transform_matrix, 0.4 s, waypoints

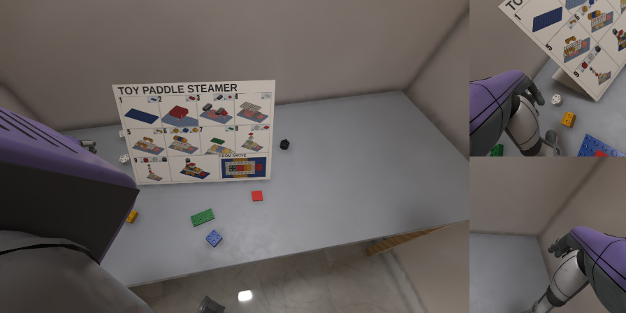R 494 -192 598, 0 0 -100, 100 0 0, 96, tips 15 -12 123, 21 106 124, 4 106 125, -13 107 122. L 193 539 119, 1 0 -100, -98 -18 -1, 29, tips 16 -17 107, 16 -77 108, 6 -43 75, -10 -40 66. Base. Head 30 55. Camera 127 36 614, 50 29 -82, 50 -87 0
right matrix: -0.001 1.000 0.001 0.494 1.000 0.001 0.001 -0.192 0.001 0.001 -1.000 0.598; gripper: 0.096; thumb: 0.015 -0.012 0.123; index: 0.021 0.106 0.124; middle: 0.004 0.106 0.125; ring: -0.013 0.107 0.122
left matrix: 0.183 -0.983 0.007 0.193 -0.983 -0.183 0.001 0.539 0.000 -0.007 -1.000 0.119; gripper: 0.029; thumb: 0.016 -0.017 0.107; index: 0.016 -0.077 0.108; middle: 0.006 -0.043 0.075; ring: -0.010 -0.040 0.066
base: 0.000 0.000 0.000
head: 0.524 0.959

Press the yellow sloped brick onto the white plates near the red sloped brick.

right matrix: 0.001 1.000 0.000 0.493 1.000 -0.001 0.000 -0.192 0.000 0.000 -1.000 0.599
left matrix: -0.308 -0.951 0.004 0.224 -0.951 0.308 -0.002 0.545 0.000 -0.005 -1.000 0.089
